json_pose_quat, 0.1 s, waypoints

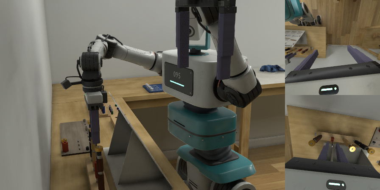R 480 23 203, 1 0 -100, -19 -98 0, 29. L 383 485 508, 0 0 -100, 0 100 0, 128. Base. Camera 770 1033 635, -41 -87 -27, -90 43 -2
{"right": {"position": [0.480, 0.023, 0.203], "rotation": [0.002, -0.996, 0.093, -0.004], "gripper": 0.029}, "left": {"position": [0.383, 0.485, 0.508], "rotation": [0.001, 0.001, 1.000, 0.001], "gripper": 0.128}, "base": [0.000, 0.000, 0.000]}

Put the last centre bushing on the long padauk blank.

{"right": {"position": [0.478, 0.016, 0.228], "rotation": [-0.001, -0.995, 0.098, -0.002]}, "left": {"position": [0.384, 0.484, 0.508]}, "base": [0.000, 0.000, -0.001]}
